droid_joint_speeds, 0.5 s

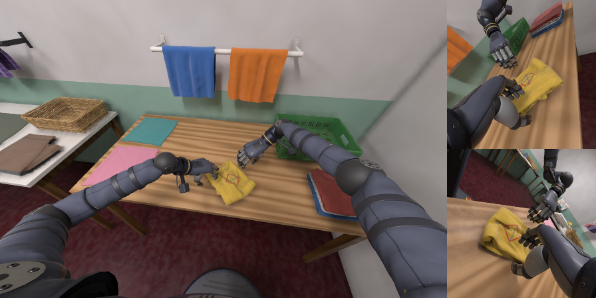R joints 73 14 -84 43 124 -81 -108, 592 -44 84, 4 20 -98, -58 80 14, 48, tips 15 16 124, 21 78 125, 4 78 125, -13 79 122, -28 80 109. L joints 32 49 -49 116 57 -52 -2, 479 127 81, 9 -10 -99, -60 79 -13, 48, tips 15 -16 124, 21 -78 126, 4 -79 125, -12 -78 122, -27 -79 109. Torso joints 698. Base. Head 8 45. Camera 131 11 632, 70 10 -71, 14 -99 0

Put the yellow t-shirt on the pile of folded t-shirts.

[-0.07, -0.15, 0.04, -0.19, -0.04, 0.04, -0.23, 0.60, 0.000, 0.007, -0.001, 0.000, -0.006, 0.000, 0.000, -0.004, 0.000, 0.000, -0.008, 0.000, 0.000, -0.009, 0.000, -0.04, -0.16, -0.04, -0.08, -0.32, 0.00, 0.15, 0.62, 0.000, -0.010, 0.000, -0.001, 0.012, -0.001, -0.001, 0.008, 0.000, 0.000, 0.011, 0.000, 0.000, 0.010, 0.000, 0.000, 0.000, 0.000, 0.000, 0.00, 0.00]
